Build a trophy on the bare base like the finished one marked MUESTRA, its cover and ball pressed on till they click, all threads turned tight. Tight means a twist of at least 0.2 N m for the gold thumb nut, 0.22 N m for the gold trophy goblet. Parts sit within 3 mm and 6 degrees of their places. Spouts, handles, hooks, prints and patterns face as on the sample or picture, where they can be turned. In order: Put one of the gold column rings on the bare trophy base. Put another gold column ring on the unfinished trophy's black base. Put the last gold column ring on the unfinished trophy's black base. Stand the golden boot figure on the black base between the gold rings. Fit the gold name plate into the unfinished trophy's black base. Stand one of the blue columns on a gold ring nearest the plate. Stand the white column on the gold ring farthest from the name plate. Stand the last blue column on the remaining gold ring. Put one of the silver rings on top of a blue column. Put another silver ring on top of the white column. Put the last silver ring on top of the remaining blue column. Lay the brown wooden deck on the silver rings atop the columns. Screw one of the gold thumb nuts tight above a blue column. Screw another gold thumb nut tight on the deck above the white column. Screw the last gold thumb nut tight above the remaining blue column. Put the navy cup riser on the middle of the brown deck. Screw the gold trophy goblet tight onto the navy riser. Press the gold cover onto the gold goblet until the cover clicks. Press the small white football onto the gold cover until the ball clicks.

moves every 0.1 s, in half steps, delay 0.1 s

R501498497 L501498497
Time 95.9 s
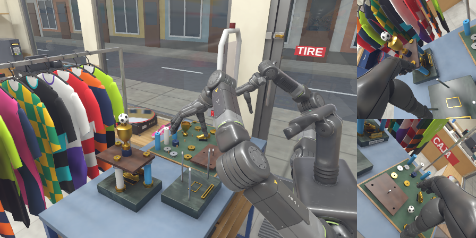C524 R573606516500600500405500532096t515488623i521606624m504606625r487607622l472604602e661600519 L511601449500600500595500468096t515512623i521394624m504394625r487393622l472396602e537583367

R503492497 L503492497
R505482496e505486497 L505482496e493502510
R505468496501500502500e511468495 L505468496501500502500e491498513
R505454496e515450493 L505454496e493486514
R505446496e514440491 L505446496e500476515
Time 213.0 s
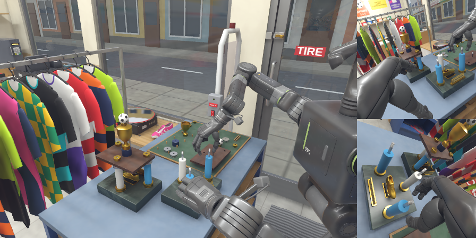C524 R528632470499600500402499480048t515516624i524578625m506578625r490541561l478540555e586570546 L517617380509582556565538434096t515512623i521394624m504394625r487393622l472396602e590623307

R443542595e538536535
R443546595500498500500l501499502
R444544594r500501501l500500502
R444542594r500501501
R443544595500498500500
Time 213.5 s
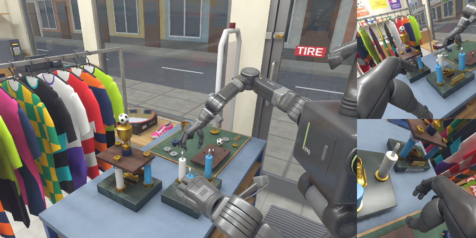C524 R514642493500600500402500479048t515515624i523578625m506578625r490540566l479539559e594579553 L517617380509582556565538434096t515512623i521394624m504394625r487393622l472396602e590623307

R444544594
R444544594
R443542592
R445540587501498502500
R452538577
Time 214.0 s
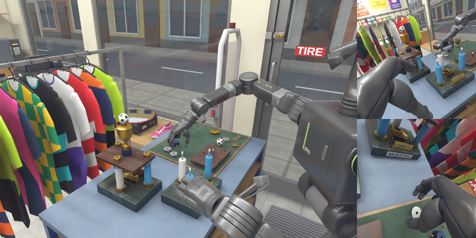C524 R500654516500600500402500478048t515515624i523578625m506578625r490540566l479539559e592584553 L517617380509582556565538434096t515512623i521394624m504394625r487393622l472396602e590623307

R467534557
R481528535
R493514514500500500500
hold
hold
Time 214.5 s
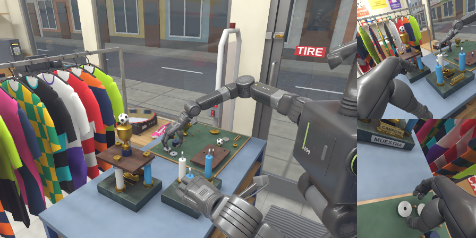C524 R495660525500600500403500478048t515515624i523578625m506578625r490540566l479539559e589587552 L517617380509582556565538434096t515512623i521394624m504394625r487393622l472396602e590623307

hold
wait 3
R501496497
hold
hold
hold
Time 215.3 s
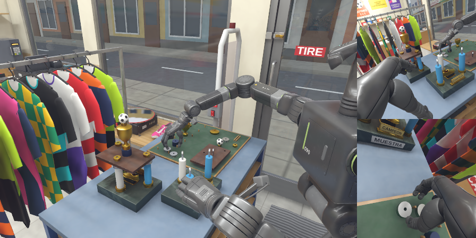C524 R494659524500600500403500478048t515515624i523578625m506578625r490540566l479539559e589587552 L517617380509582556565538434096t515512623i521394624m504394625r487393622l472396602e590623307

R504510498
R504524498
R505540497
R503544497
R504542498
R502532499
